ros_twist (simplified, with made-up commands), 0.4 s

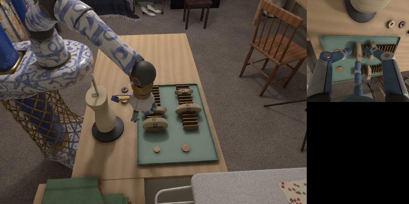R 463 -346 174, -8 21 -97, 48 86 15, 38, tips 0 -27 147, 23 13 147, -23 14 146. Base. Camera 475 -846 803, 5 66 -75, 100 -8 0

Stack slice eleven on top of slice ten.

twist: {linear: {x: 0.128, y: 0.075, z: -0.077}, angular: {x: -0.37, y: -0.26, z: 0.96}}
gripper: {position: 0.038}
thumb: {thumb_x: 0.000, thumb_y: 0.000, thumb_z: 0.000}
index: {index_x: 0.000, index_y: 0.000, index_z: 0.000}
middle: {middle_x: 0.000, middle_y: 0.000, middle_z: 0.000}
cmd_vel: {linear: {x: 0.000, y: 0.000}, angular: {z: 0.000}}
